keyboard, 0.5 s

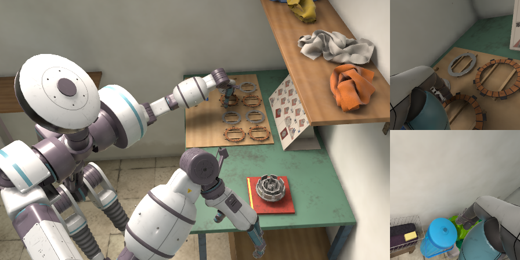R 84 893 507, 0 100 0, 75 0 -66, 119, tips 21 -14 152, 30 130 154, 6 130 155. L 146 1307 1606, 0 100 0, -35 0 -94, 69, tips 21 3 153, 21 -117 154, 9 -55 80. Base. Camera 1351, -3 69 72, 100 4 0

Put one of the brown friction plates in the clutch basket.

L> d1 r18 s1 x15
